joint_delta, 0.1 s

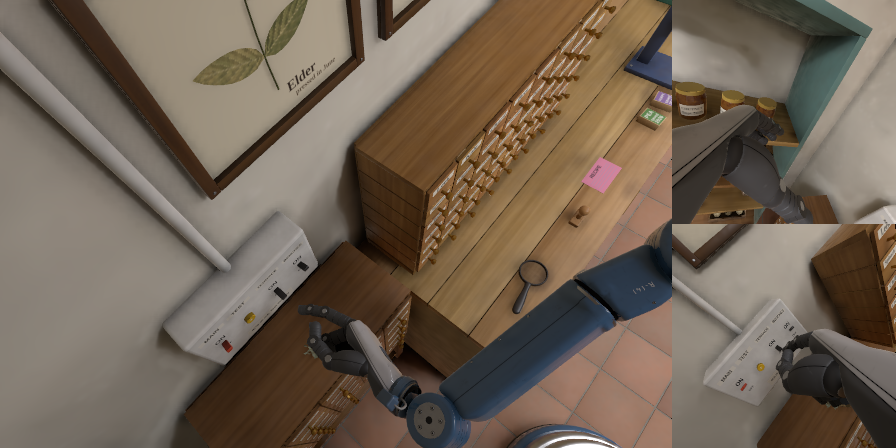R joints 84 -3 -110 72 -163 66 11, 916 268 455, 67 66 -33, 64 -74 -21, 0, tips 47 111 134, 41 156 173, 8 57 91, -14 53 83, -32 53 77. L joints -5 140 11 144 -115 80 13, 591 448 739, 79 9 -60, 12 -99 0, 136, tips 21 15 175, 30 -148 177, 6 -149 178, -18 -150 173, -40 -147 146. Torso joints 720. Camera 711 251 1255, 39 -26 -89, -73 -67 -13

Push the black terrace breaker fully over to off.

R497486503452507469485500t500501500i500500500m500500500r500500500l500500500
